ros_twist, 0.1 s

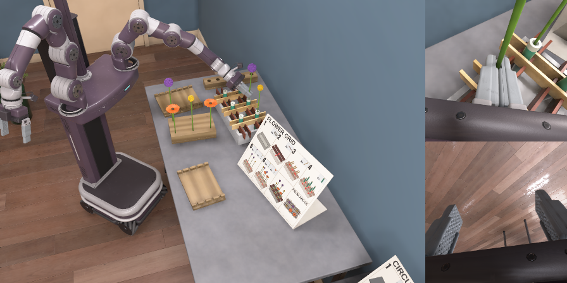R 103 -498 395, 5 -35 -94, 99 14 0, 94. L 647 422 166, 86 -1 -51, 0 -100 2, 5. Base. Camera 1264 -1018 1442, -35 60 -72, 87 50 0

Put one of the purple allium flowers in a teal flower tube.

right_twist: {linear: {x: 0.000, y: 0.000, z: 0.000}, angular: {x: 0.00, y: 0.00, z: 0.00}}
right_gripper: {position: 0.094}
left_twist: {linear: {x: 0.007, y: 0.002, z: -0.001}, angular: {x: 0.07, y: 0.05, z: 0.00}}
left_gripper: {position: 0.022}
cmd_vel: {linear: {x: 0.000, y: 0.000}, angular: {z: 0.00}}
